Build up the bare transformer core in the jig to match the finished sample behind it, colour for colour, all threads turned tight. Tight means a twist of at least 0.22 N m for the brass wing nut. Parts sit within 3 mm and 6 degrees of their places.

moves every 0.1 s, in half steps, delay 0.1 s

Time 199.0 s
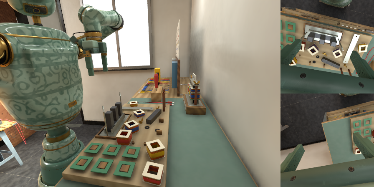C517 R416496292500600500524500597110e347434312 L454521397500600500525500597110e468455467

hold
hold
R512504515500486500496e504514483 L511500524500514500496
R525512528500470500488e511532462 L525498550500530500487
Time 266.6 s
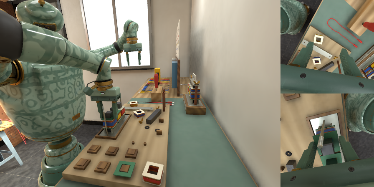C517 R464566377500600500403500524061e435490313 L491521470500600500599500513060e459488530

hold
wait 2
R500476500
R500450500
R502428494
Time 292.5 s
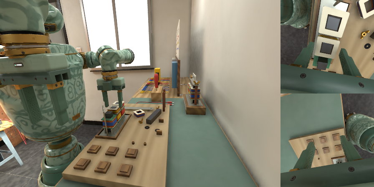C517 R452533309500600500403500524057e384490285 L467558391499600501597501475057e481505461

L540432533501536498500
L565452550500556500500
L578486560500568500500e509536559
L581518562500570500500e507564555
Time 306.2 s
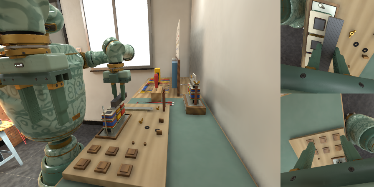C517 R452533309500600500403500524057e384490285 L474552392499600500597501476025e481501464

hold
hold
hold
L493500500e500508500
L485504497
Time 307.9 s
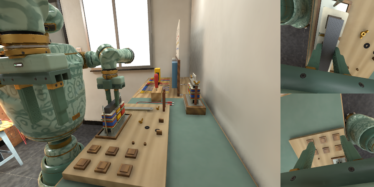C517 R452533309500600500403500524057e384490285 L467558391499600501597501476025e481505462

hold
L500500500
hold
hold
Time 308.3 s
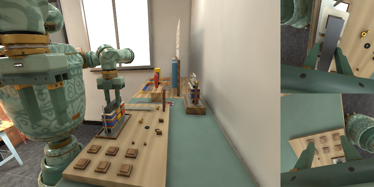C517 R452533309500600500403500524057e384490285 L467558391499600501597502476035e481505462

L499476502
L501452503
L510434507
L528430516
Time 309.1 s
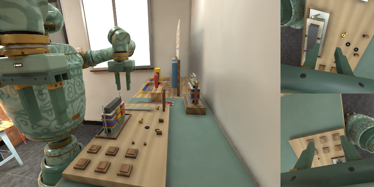C517 R452533309500600500403500524057e384490285 L482542399498600500597502476035e481495469

L608498554e504516534
L608504554e502518525
L608508554e503522514
L608516554499500497500
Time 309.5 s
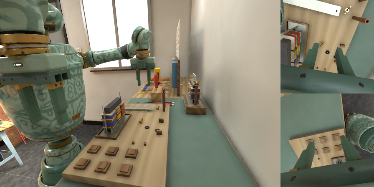C517 R452533309500600500403500524057e384490285 L509542412499600500597501476038e482500477

L603526551
L593532544
L560538529
L527538513
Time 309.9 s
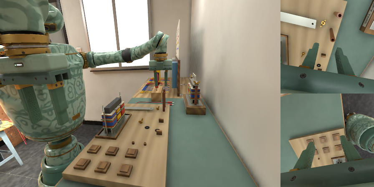C517 R452533309500600500403500524057e384490285 L527547420499600500597501476038e482504476

L507524504
hold
hold
hold
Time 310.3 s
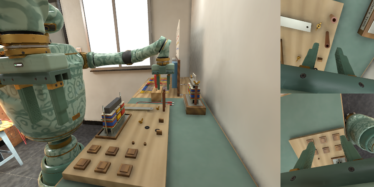C517 R452533309500600500403500524057e384490285 L529552421500600500597500476038e482508476

hold
L499516502
L499534502
L501538503
L500532500
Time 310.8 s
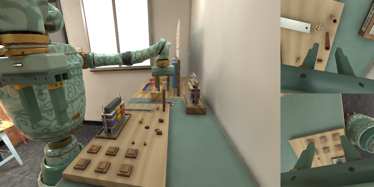C517 R452533309500600500403500524057e384490285 L529555421500600500597500476038e482510476

L498520499
L497514501
L499506502
hold
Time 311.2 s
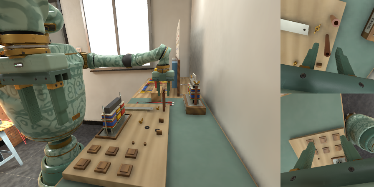C517 R452533309500600500403500524057e384490285 L529561422500600500597500476038e482513476

hold
L500498500500500500462
hold
hold
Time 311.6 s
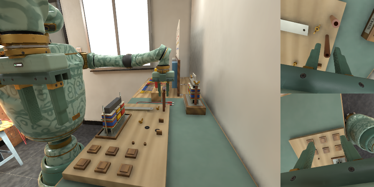C517 R452533309500600500403500524057e384490285 L529561422500600500597500476012e482514476

hold
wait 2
L497486501
L497470501
L497448501
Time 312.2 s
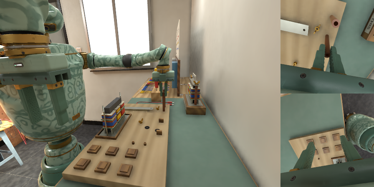C517 R452533309500600500403500524057e384490285 L529559422500600500597500476012e482512476

L492432495
L468426476
L440430456
L423438442
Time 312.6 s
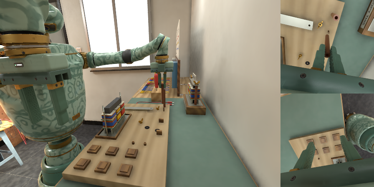C517 R452533309500600500403500524057e384490285 L526547419500600500597500476012e482505476

L416444435
L412450433
L411454432
L409456431
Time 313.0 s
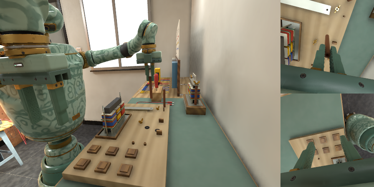C517 R452533309500600500403500524057e384490285 L509535406501600500597500476012e481495471

L409458431
L409462431
L407464430
L407466430
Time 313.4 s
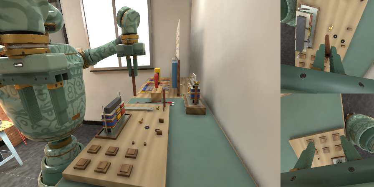C517 R452533309500600500403500524057e384490285 L490525391500600500597500476012e477485461

L407470430
L411476432
L417486436500502500500
L441502455
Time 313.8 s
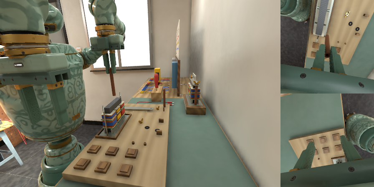C517 R452533309500600500403500524057e384490285 L468519374500600500597500476012e467476443

L464512474
L485510490
hold
hold
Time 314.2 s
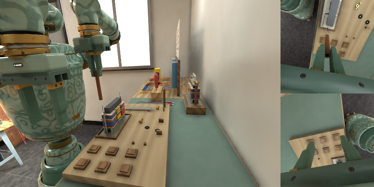C517 R452533309500600500403500524057e384490285 L461520369500600500597500476012e465477440

hold
L502502501
L502506501
L502508501
L503508502e506512502
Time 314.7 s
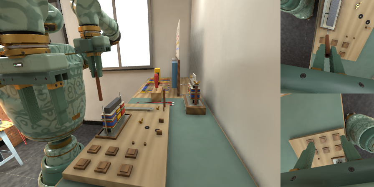C517 R452533309500600500403500524057e384490285 L461521369500600500597500476012e466477440

L502510504e508514503
L501510503
L499508502
L500508500
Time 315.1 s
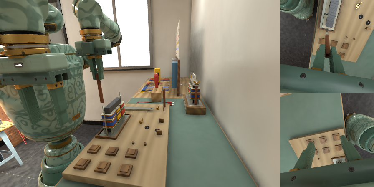C517 R452533309500600500403500524057e384490285 L462523369500600500597500476012e467480440

L500510500
L499510502
L499510502
L499510502
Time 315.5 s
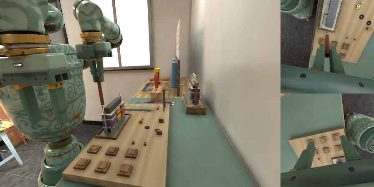C517 R452533309500600500403500524057e384490285 L462525369500600500597500476012e467481440

L500510500
L500508500
L500508500
L500510500
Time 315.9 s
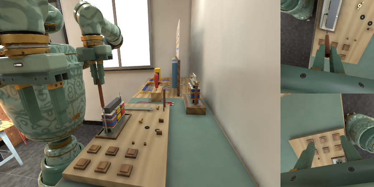C517 R452533309500600500403500524057e384490285 L462528369500600500597500475012e468482440

L500508500
hold
hold
hold
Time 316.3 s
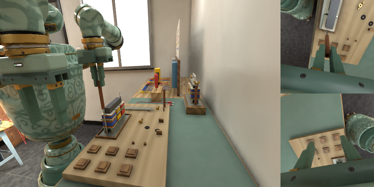C517 R452533309500600500403500524057e384490285 L462529369500600500597500476012e468483440

L499518502
L499540502
L500552500499500502500
L500558500
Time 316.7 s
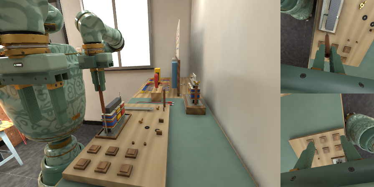C517 R452533309500600500403500524057e384490285 L462535369500600500597500476012e469486440

L499560502
L499560502
L500560500
L500560500
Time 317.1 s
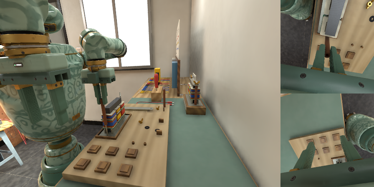C517 R452533309500600500403500524057e384490285 L461548369499600500597501476012e472495441

L500552500
L501540498
L501528498
L501516498500498500500
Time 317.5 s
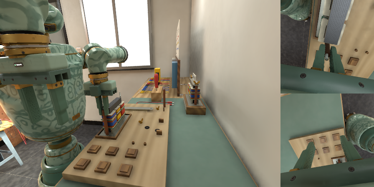C517 R451533309500600500403500524057e384490285 L461559369499600500597501475012e473502441

L501508498
hold
hold
L500500500
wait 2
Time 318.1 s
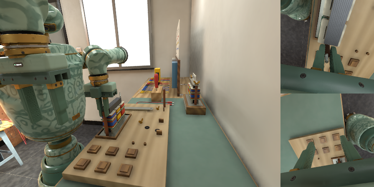C517 R451533309500600500403500524057e384490285 L461560369499600500597501476012e473503441

hold
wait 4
L500500500500500500511
hold
hold
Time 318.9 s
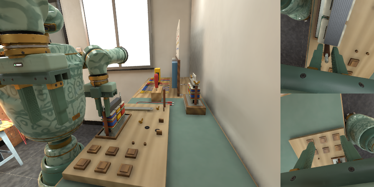C517 R452533309500600500403500524057e384490285 L461560369499600500597501476023e473503441

hold
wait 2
L499478502
L498456499
L498436499
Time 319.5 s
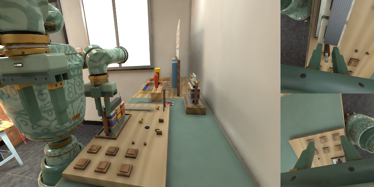C517 R452533309500600500403500524057e384490285 L461558369499600500597501476023e473502441

L502426504
L520428520
L540442541500500500503
L562462562
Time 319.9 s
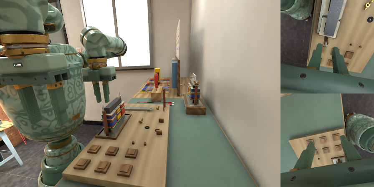C517 R451533309500600500403500524057e384490285 L463543371500600500597500476023e472492443

L577480576500500500507
L585494582
L586498585502500501507
L586500585
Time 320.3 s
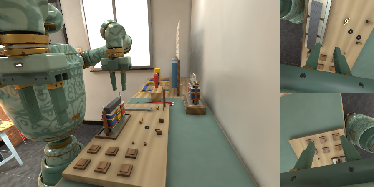C517 R452533309500600500403500524057e384490285 L482538388499600499597500476035e479491462

L587504583501500498500
L585508582e511528564
L585508582
L585510582
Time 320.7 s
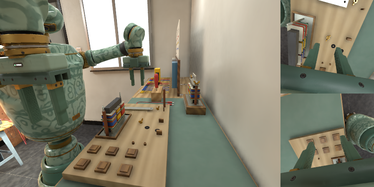C517 R452533309500600500403500524057e384490285 L498539404499600499597500476035e481495474

L585512582501500498503
L585516582
L583520581
L579528576
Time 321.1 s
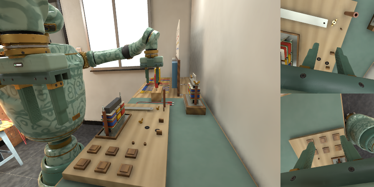C517 R452533309500600500403500524057e384490285 L517542422499600500597501476038e482500484

L571532568499498497500
L545536544
L520534520
L507520504501500498500
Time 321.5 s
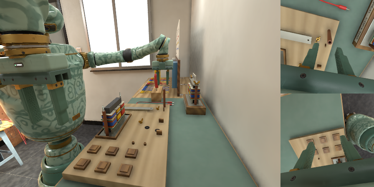C517 R452533309500600500403500524057e384490285 L531549436499600500597500477038e482506488

hold
hold
hold
L498516499
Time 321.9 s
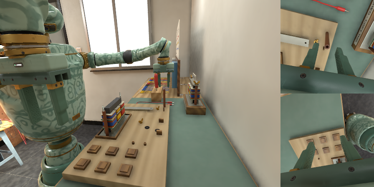C517 R452533309500600500403500524057e384490285 L532552436500600500597500477038e482507487

L497534498
L498538499
L500528500
L498520499
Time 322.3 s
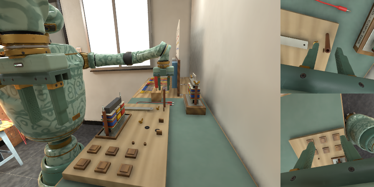C517 R452533309500600500403500524057e384490285 L532559436500600500597500477038e482511488

L498514499
hold
hold
L499500502500500500462
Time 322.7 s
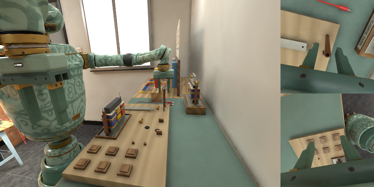C517 R452533309500600500403500524057e384490285 L532561436500600500597500476038e482513488

hold
hold
hold
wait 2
L500484500
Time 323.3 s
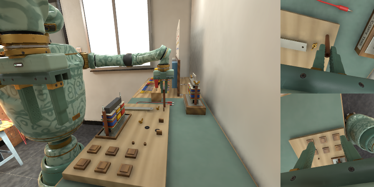C517 R452533309500600500403500524057e384490285 L532561436500600500597500476012e482513488

L497466501
L494442498
L486422496
L458416484
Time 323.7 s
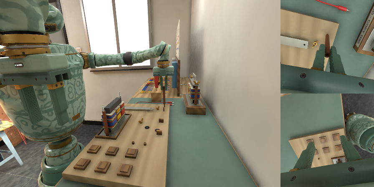C517 R452533309500600500403500524057e384490285 L531552436500600500597500477012e482506488

L427418474
L406426465
L396432461
L392438461
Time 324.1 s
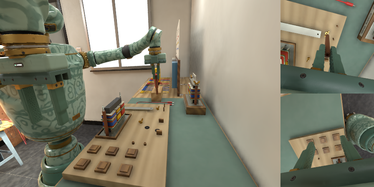C517 R452533309500600500403500524057e384490285 L516535430501600500597499477012e480494492

L390442459
L387446457501502503500
L385452456
L387460457
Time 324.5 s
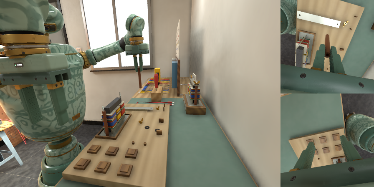C517 R452533309500600500403500524057e384490285 L495524422501600500597499476012e478484491

L395470460
L423490471
L453508481e502500482
L477512492
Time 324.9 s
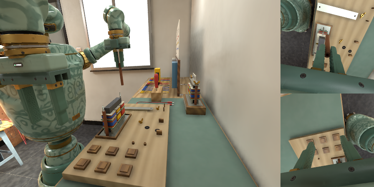C517 R451533309500600500403500524057e384490285 L474518414501600500597499476012e475474485

hold
hold
hold
L498502499
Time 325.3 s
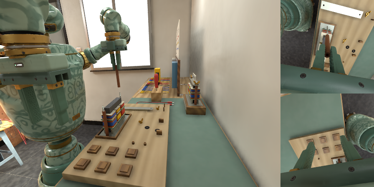C517 R452533309500600500403500524057e384490285 L471520413500600500597500476012e475476484

L500506500
L500510500
L500510500
L500510500
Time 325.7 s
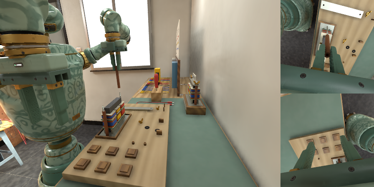C517 R452533309500600500403500524057e384490285 L472521413500600500597500476012e476476484

L499510502
L499510502
L500510500
L500510500
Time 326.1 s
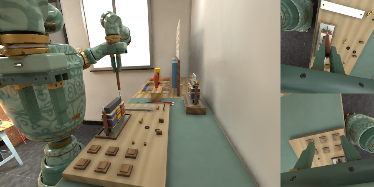C517 R452533309500600500403500524057e384490285 L472523413500600500597500476012e476478484

L497512501
L497512501
L500510500
L500510500
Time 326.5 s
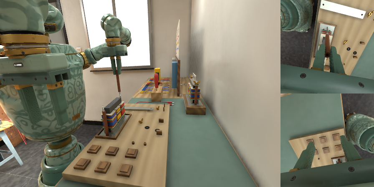C517 R452533309500600500403500524057e384490285 L472526413500600500597500476012e477480484

L499510502
L499508502
hold
hold
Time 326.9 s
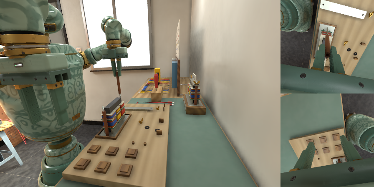C517 R452533309500600500403500524057e384490285 L472528413500600500597500476012e478481484

hold
L500520500
L500540500499500502500
L500552500
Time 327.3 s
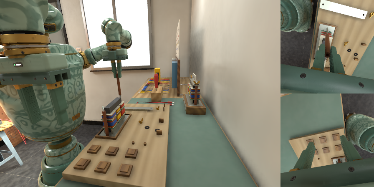C517 R451533309500600500403500524057e384490285 L472531413500600500597500476012e478482484

L500558500
L500562500
L500560500e511550502
L499560502e509552501
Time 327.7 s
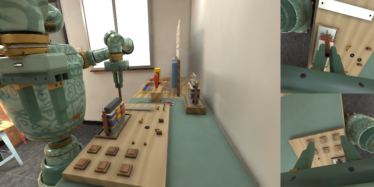C517 R452533309500600500403500524057e384490285 L472544413499600500597501476012e480491485

L500560500
L500550500
L500540500
L500526500
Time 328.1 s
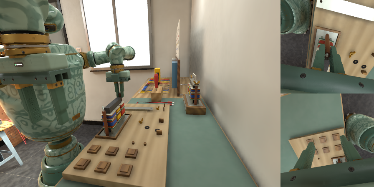C517 R452533309500600500403500524057e384490285 L472557413499600500597501476012e482502485

L500516500
hold
hold
hold
